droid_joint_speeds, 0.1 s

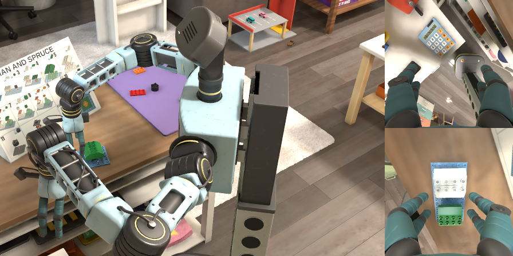R joints 81 37 -90 94 -100 84 -60, 506 -136 85, 6 0 -100, 46 -89 3, 73, tips 19 -45 131, 19 44 131, -19 45 131, -19 -44 131. L joints 151 77 -129 120 111 -102 131, 369 324 286, 0 0 -100, 0 -100 0, 112, tips 19 66 131, 19 -66 131, -19 -66 131, -19 66 131. Torso joints 642. Base. Camera -25 1112 1231, 8 -77 -63, -99 -13 3

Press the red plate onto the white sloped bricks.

[0.00, 0.00, 0.00, 0.00, 0.00, 0.00, 0.00, 0.35, 0.000, 0.000, 0.000, 0.000, 0.000, 0.000, 0.000, 0.000, 0.000, 0.000, 0.000, 0.000, 0.00, 0.00, 0.00, 0.00, 0.00, 0.00, 0.00, 0.00, 0.000, 0.000, 0.000, 0.000, 0.000, 0.000, 0.000, 0.000, 0.000, 0.000, 0.000, 0.000, 0.000, 0.000, 0.000, 0.00]
